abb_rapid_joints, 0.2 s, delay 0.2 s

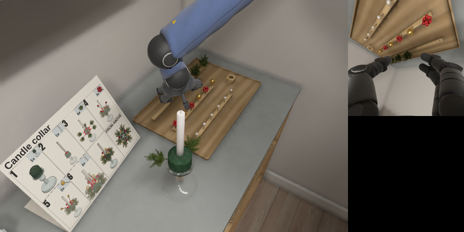R joints 97 43 -132 99 -72 -34 103, 780 -523 168, 27 -55 -79, 71 67 -22, 72, tips 0 -48 177, 15 46 178, -15 47 178. Torso joints 920. Base. Camera 370 175 898, 36 -58 -73, -85 -53 0
MoveAbsJ [96.7,43.3,-132.1,99.4,-72.4,-34.1,102.6], vmax, fine, tool0;
g_MoveTo 71.8;
Set_thumb [0.0,-48.0,176.9];
Set_index [15.2,46.1,178.2];
Set_middle [-15.2,46.6,178.1];
Set_torso [919.7];
Set_base [0.0,0.0,0.0];

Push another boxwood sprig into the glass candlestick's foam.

MoveAbsJ [86.8,41.7,-128.2,88.2,-70.1,-47.6,114.6], vmax, fine, tool0;
g_MoveTo 71.6;
Set_thumb [0.0,-47.8,176.9];
Set_index [15.2,46.4,178.2];
Set_middle [-15.2,46.7,178.4];
